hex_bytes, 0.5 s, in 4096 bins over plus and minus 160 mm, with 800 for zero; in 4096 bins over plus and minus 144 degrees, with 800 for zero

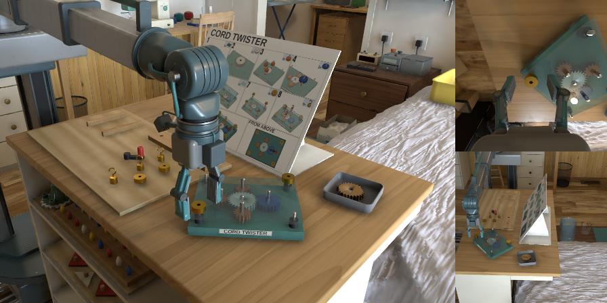R -42 371 547, 0 100 0, 69 0 73, 60. Base. Camera 430, 1 44 90, 100 -2 0

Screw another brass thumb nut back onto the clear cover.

8008008008007FE475600800800800
